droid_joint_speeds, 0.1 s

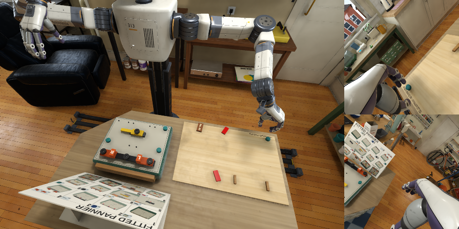R joints 113 69 -67 128 -88 101 -122, 407 -265 451, 0 0 -100, 100 0 0, 96, tips 15 -12 123, 21 106 124, 4 106 125, -13 107 122, -28 104 102. L joints 87 100 -105 102 49 -69 91, 372 664 130, -1 -2 -100, -25 -97 2, 35, tips 15 -22 125, 24 -72 125, 7 -72 125, -10 -40 66, -21 -39 59. Torso joints 787. Base. Camera 889 315 772, -61 -13 -78, -21 98 -1

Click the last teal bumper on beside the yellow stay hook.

[0.00, 0.01, 0.00, 0.01, 0.01, 0.00, 0.00, 0.00, 0.000, 0.000, 0.000, 0.000, 0.000, 0.000, 0.000, 0.000, 0.000, 0.000, 0.000, 0.000, 0.000, 0.000, 0.000, -0.22, -0.18, -0.26, -0.57, 0.08, 0.52, 0.14, 0.63, 0.000, 0.000, 0.000, 0.000, 0.000, 0.000, 0.000, 0.000, 0.000, 0.000, 0.000, 0.000, 0.000, 0.000, 0.000, 0.000, 0.000, 0.000, 0.00]
